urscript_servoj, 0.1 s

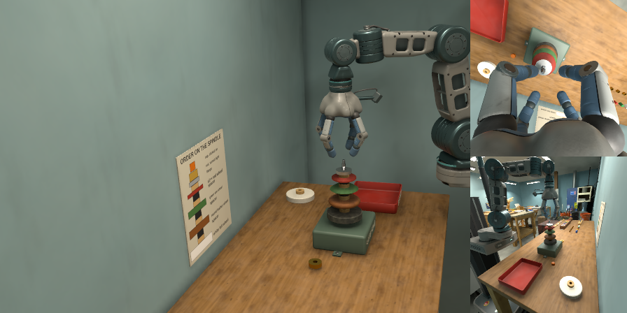R joints -4 -28 3 93 2 84 -38, 517 187 288, 1 0 -100, 38 93 1, 58, tips 0 -39 158, 39 0 158, 0 38 157, -39 0 158. Torso joints 590. Base. Camera 217 1485 724, 41 -86 -32, -91 -41 -8
servoj([-0.0617, -0.4926, 0.0515, 1.6175, 0.0279, 1.4610, -0.6567])
rq_move(163)
set_thumb([0.000, -0.039, 0.158])
set_index([0.039, 0.000, 0.158])
set_middle([0.000, 0.038, 0.157])
set_ring([-0.039, 0.000, 0.158])
set_torso([0.590])
set_base([0.000, 0.000, 0.0000])

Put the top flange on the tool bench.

servoj([-0.0292, -0.4952, 0.0260, 1.7271, 0.0011, 1.3851, -0.6260])
set_base([0.000, 0.000, 0.0002])
